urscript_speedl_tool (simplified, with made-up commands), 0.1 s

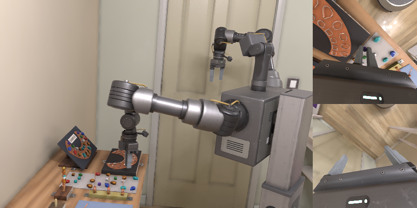R 388 285 1951, 0 100 0, -62 0 -78, 110. L -84 610 1339, 0 100 0, 40 0 -92, 12. Base. Camera 670, 2 23 97, 100 -7 0

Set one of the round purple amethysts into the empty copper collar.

right: speedl(in_tool([0.000, 0.000, 0.000, 0.00, 0.00, 0.00]), a=5)
right: rq_move(0)
left: speedl(in_tool([0.055, -0.266, -0.007, -0.01, -0.04, -0.95]), a=5)
left: rq_move(255)
set_base([0.000, 0.000, 0.00])
